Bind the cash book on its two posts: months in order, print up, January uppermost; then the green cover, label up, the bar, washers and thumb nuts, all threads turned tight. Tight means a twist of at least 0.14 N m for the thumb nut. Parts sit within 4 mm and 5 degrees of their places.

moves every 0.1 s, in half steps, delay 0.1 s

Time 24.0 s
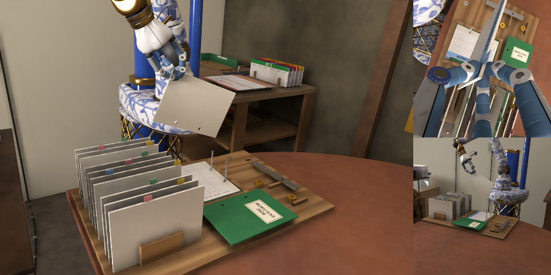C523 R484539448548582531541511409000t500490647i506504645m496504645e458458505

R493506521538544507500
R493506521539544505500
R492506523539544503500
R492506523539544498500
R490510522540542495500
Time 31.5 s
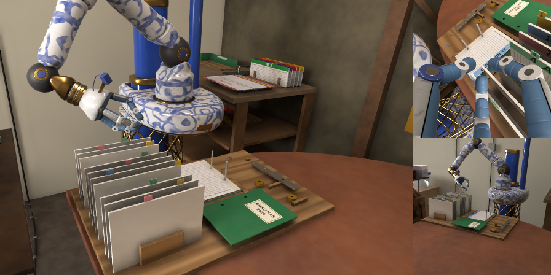C523 R456573447587549511471566431020t500482647i515509647m484509647e426483490

R491490434467452533500
R490490435467452533500
R491490434466454533500
R491490434466454533500
R490490435466452533500
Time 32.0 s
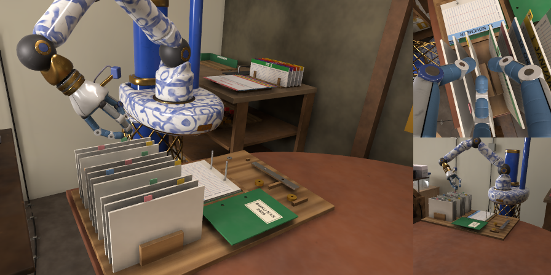C523 R453571430560576524492536407020t500482647i515509647m484509647e436482481

R490490435467452535500
R490490437467452535500
R490492437467454535500
R490492437466454533500
R489496439468454531500
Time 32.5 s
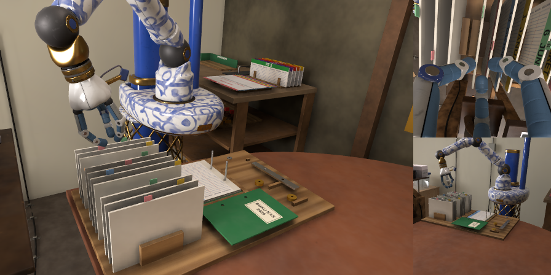C523 R449570413524596517527510404020t500482647i515509647m484509647e446480477

R488502443471458530500
R486518449474468525500
R485534457484480516500
R487542470491490508500
R492538480
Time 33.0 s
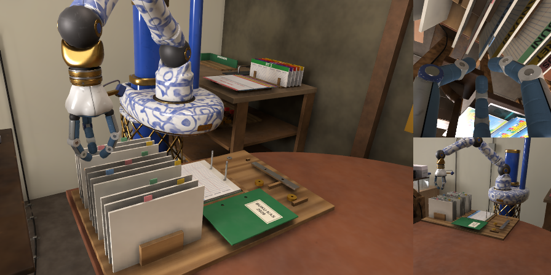C523 R445574399501600501553500415020t500482647i515509647m484509647e452480474

R495520490
R497508497
hold
hold
R510516508
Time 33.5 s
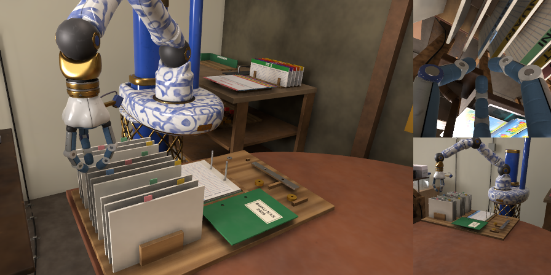C523 R444578397501600500554499416020t500482647i515509647m484509647e452483471

R517534512e498502499
R514542509e496508494
R505540504t500504500i497498500m504499500e495514490
R502534501t500506500i495497500m506497500
R500526500t500506500
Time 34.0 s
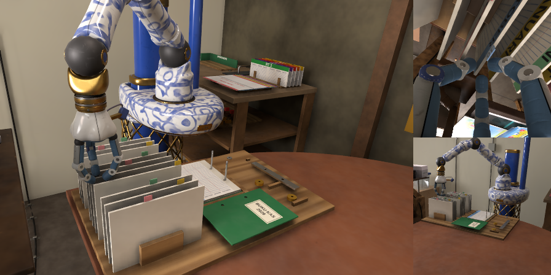C523 R446586398501600500554499416017t500484647i514508647m485508647e451484470

R500516500t500506499i495497499m506497499
R500510500t500506499i495497499m506497499
Rt500500499i499499500
Rm505496500
Rt500505498i495496497m505495497
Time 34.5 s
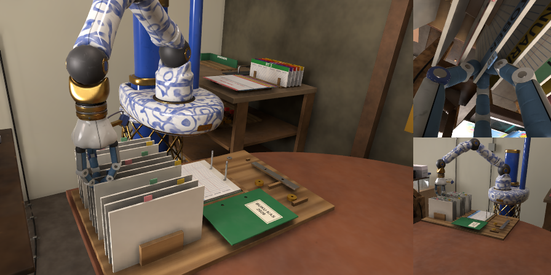C523 R446589398501600499554499416006t500488647i509506647m492506647e451486469

Rt500516493i483489489m516489488
Rt500524487i473484479m525484478
R500494500t500522487i477486481m523485480
R499482502t500519489i480487485m520486484
R505460504t500517490i482488486m518487485
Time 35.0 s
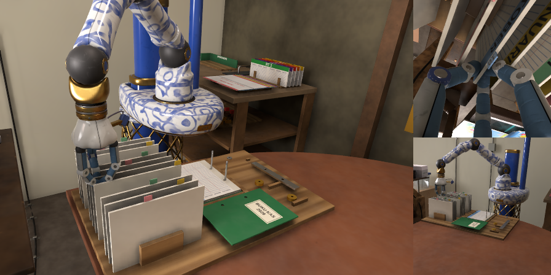C523 R447589398501600500554499416000t500490646i506505646m495505646e451486469

R510442508t500516491i483489487m516488487
R521422513t500515492i484489488m515489488
R531410521503500497500i484490489
R545406530508500490500i485490489
R555412536513498481500t500515492m515489489
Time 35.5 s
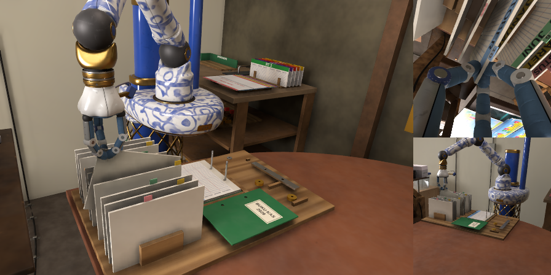C523 R452571402502600500553499415001t500490647i506505646m495505646e454478476

R566416542517498474500t500514492i486490490m514490489
R573420546521500469500
R576426549522500467500
R576432549521500469500m514490490
R579444553519498470500
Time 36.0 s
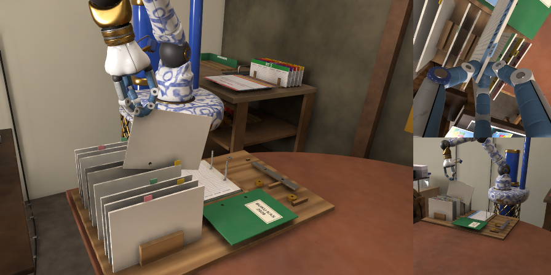C523 R470550414525596515553499415001t500490647i506505646m495505646e456471483

R583456554518498472500
R581462553517500474500
R576468549517500476500e500488517
R560476540513500481500e498492512
R541484527509500486500
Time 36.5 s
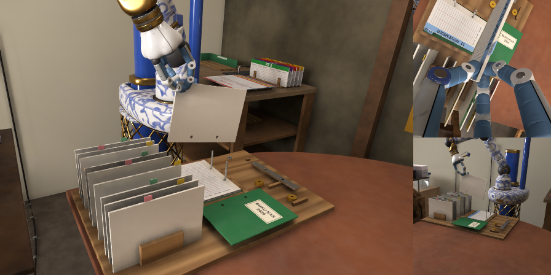C523 R491540427544586527554500416001t500490647i506505646m495505646e458466488

R523492512
hold
hold
hold
R496500507506506500500t500520488i479486483m521486483
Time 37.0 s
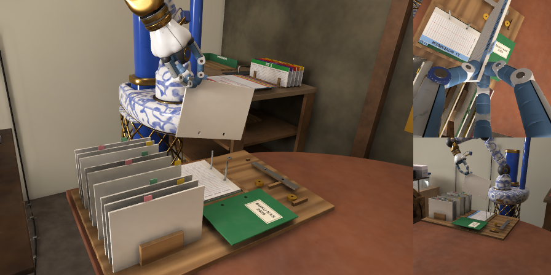C523 R495538429547583530553500415001t500490647i506505646m495505646e458466489

R493500514511514504500t500525484i474483477m526483477
R488502523521526507500t500525483i473483476m526483476
R487502532528536510500t500525483m526483476
R484504535535542510500
R481506536537542509500
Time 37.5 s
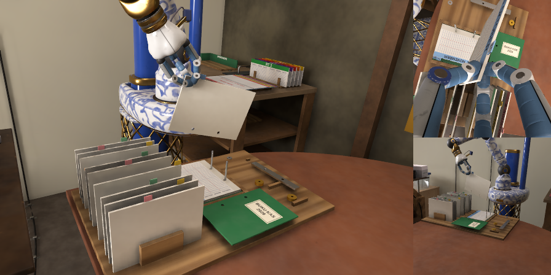C523 R493539435549581533534517408000t500490646i506505645m496505645e458464492

R481506536539542505500
R481506538539542503500
R480506540538542500500
R480510540539542497500
R481516538541542493500
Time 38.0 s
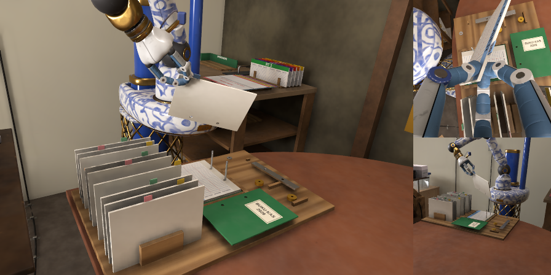C523 R488540445561570537497549413000t500490646i506505645m496505645e457463495

R481526538539542490500
R481536538538542488500
R480544540537542485500
R480554540536540481500
R478560539533540478500
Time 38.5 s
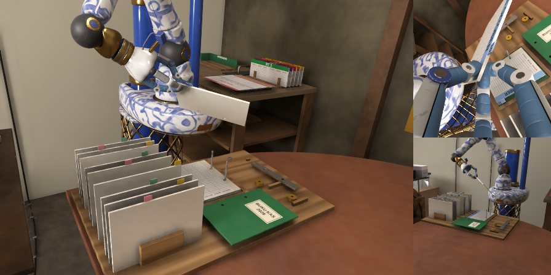C523 R484548455581550531476577441000t500490646i506505645m496505645e451464496

R480564540531540477500
R480566540532540475500e429546484
R482574540531540472500e415562481
R482582540527540469500
R485590537526540469500
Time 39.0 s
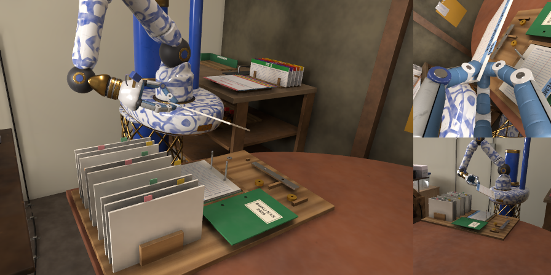C523 R480566465597522508480595474000t500490646i506505645m496505645e434475491

R490594530524540468500
R495596521519538469500
R501594515517536470500
R504588508512528477500
R505576504507518486500
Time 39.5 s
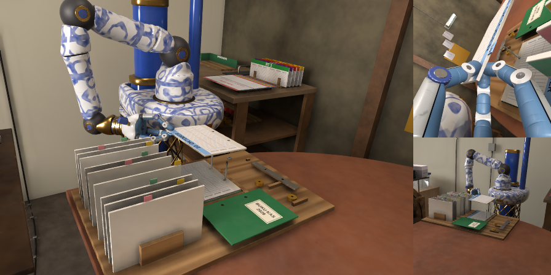C523 R478589470597495476504600495000t500490646i506505645m496505645e410508487

R502556501504508493500
R500538500
R500520500
R502508501499500502500
hold
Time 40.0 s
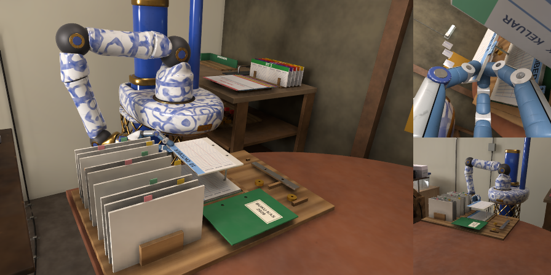C523 R479600470595491470509600497000t500490646i506505645m496505645e405526487

hold
hold
R498504499498498499500
R499510497498496499500
R499514497500494500500
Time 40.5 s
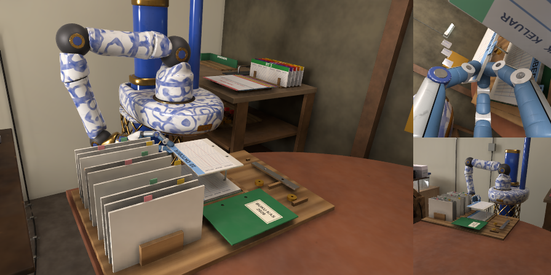C523 R479601470595491471508600497000t500490646i506505645m496505645e405526487

R501516498500494500500
R501516498
R501516498
R500512500
R500508500
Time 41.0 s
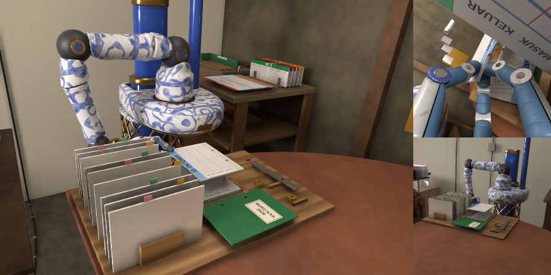C523 R479605469596491474508600497000t500490646i506505645m496505645e405530485

R500504500
hold
hold
hold
R500504500499500504500
R500508500498500506500
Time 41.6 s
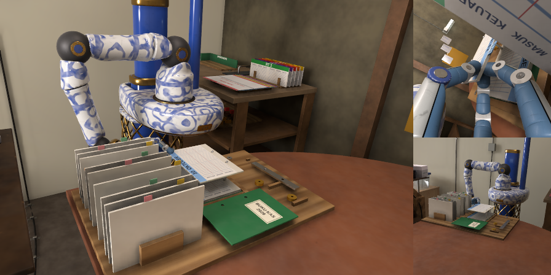C523 R479606469596492474508600497000t500490646i506505645m496505645e405531485

R501512503497500509500
R501516503496500511500
R501518503497502514500
R502518501497502514500t500519489i479486483m521486483
R502514501498500512500t500507497i492495495m508495495
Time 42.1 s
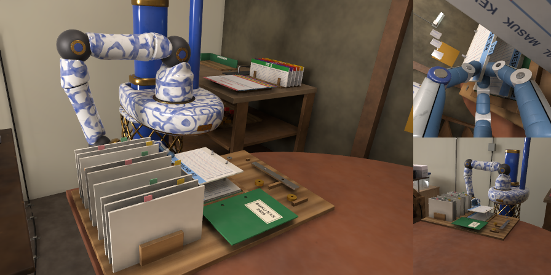C523 R479611470596501474498600495000t500491646i505505645m496505645e406530485

R500510500497500508500t500499500i501500500m499500500
R500508500499500504500t500499499i501500500
R500506500t500499499i501501500m499501500
Rt500499499i502501499m499501499
Rt500495500i505502500m494503500
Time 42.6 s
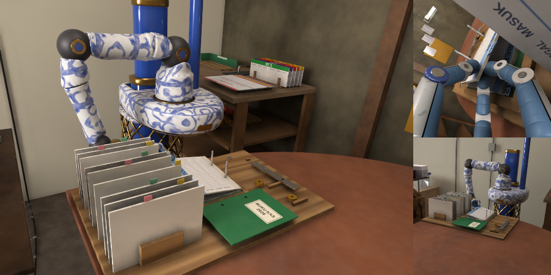C523 R479613470596505474493600493005t500487647i508507646m493506646e406530485

R500500500t500494500i506502500m493502500
Rt500496500i507502501m492502501
hold
R496500501m496500501
R490500503
